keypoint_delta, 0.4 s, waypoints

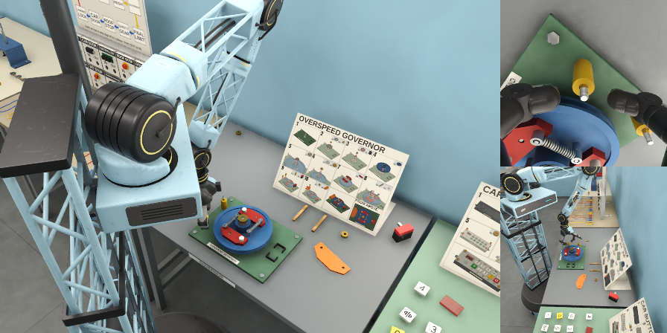R -145 1092 994, 8 100 2, 0 -2 100, 44, tips 0 -34 159, 30 125 157, 0 33 161, -30 125 157. Base. Camera 1151, 0 66 75, 100 0 0

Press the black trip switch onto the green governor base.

R621445456463505489522494532t500487517i500500500m500514517r500500500 B500500500
